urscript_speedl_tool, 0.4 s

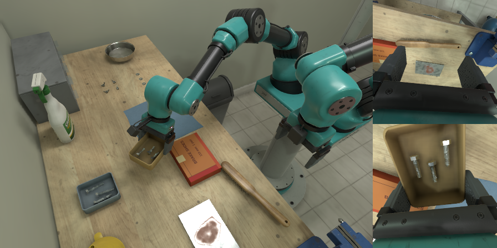R -90 647 475, -16 95 -25, -86 -1 51, 89. L 298 509 365, 0 100 0, 51 0 -86, 94. Camera 732, 2 76 65, 100 -2 0

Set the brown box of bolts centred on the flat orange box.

speedl(in_tool([-0.044, -0.073, -0.027, 0.20, -0.01, -0.64]), a=5) # right
rq_move(20) # right
speedl(in_tool([0.000, 0.000, 0.000, 0.00, 0.00, 0.00]), a=5) # left
rq_move(0) # left
